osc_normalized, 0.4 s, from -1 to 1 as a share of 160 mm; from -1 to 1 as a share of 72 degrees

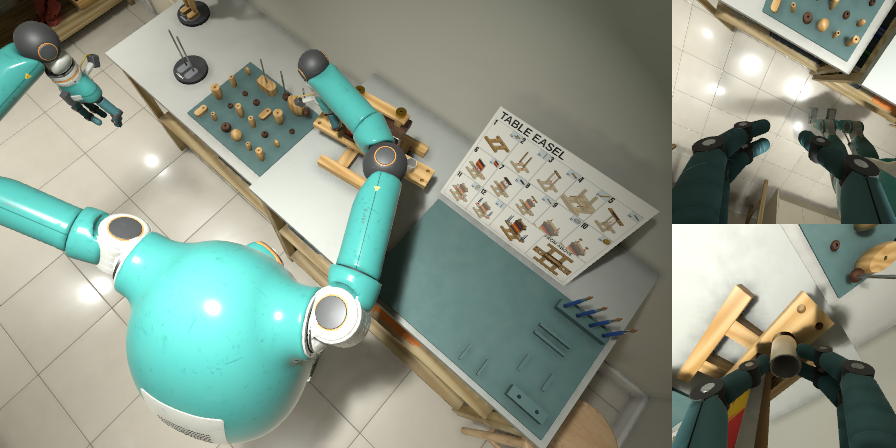R 624 -35 135, 15 -16 -98, 86 50 5, 25, tips 0 -22 145, 12 21 146, -12 20 146. L 341 441 302, 0 0 -100, 0 -100 0, 30, tips 0 25 146, 12 -23 147, -12 -23 147. Base. Camera -25 -278 1102, 33 13 -93, 32 -95 -2

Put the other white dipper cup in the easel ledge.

[0.001, -0.004, -0.049, 0.014, 0.000, 0.007, 0.83, 0.000, 0.000, 0.000, 0.000, 0.000, 0.000, 0.000, 0.000, 0.000, 0.000, 0.000, 0.000, 0.000, 0.000, 0.000, 0.52, 0.000, 0.000, 0.000, 0.000, 0.000, 0.000, 0.000, 0.000, 0.000, 0.000, 0.000, 0.000]
